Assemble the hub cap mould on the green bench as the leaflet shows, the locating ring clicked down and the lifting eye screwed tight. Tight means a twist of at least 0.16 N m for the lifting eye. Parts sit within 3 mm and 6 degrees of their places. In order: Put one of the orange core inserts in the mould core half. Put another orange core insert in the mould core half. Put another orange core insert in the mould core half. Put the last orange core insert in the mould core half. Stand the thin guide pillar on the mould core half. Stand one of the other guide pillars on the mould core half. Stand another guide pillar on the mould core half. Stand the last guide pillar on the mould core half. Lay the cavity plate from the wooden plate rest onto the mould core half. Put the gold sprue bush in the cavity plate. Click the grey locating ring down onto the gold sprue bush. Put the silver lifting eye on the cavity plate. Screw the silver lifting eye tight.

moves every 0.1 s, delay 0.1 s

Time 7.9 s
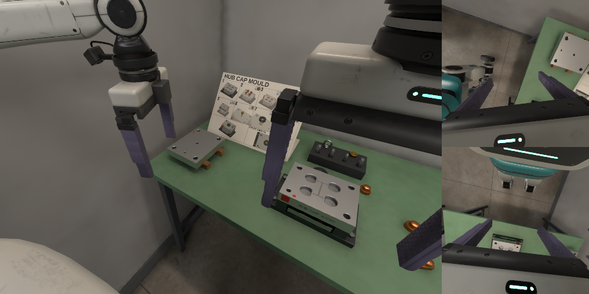C538 R534551277500600501413500549128e597497238 L468572333500600501514499599128e399511304 E530538

R500501502 B555502535
L500500500 B560502538
L499500500 B561502539
B559502538
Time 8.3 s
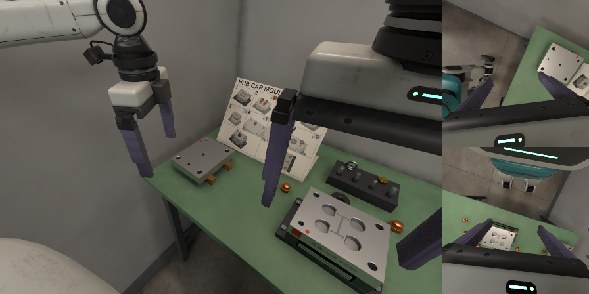C538 R533552277500600500413500549128e596497236 L468572332500600500514500599128e398511302 E530538

B555502536
B547502531
B537501524
L500499499 B525500516
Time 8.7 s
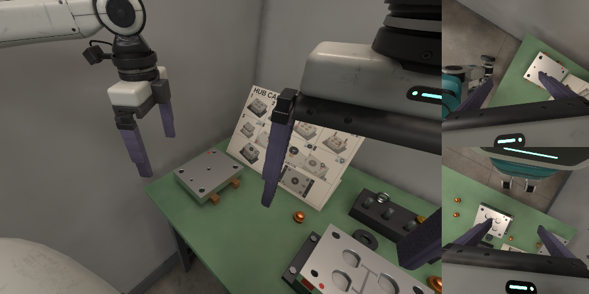C538 R533552277500600500413500549128e597497237 L468572332500600500514500599128e398511302 E530538

B512500508
hold
hold
hold
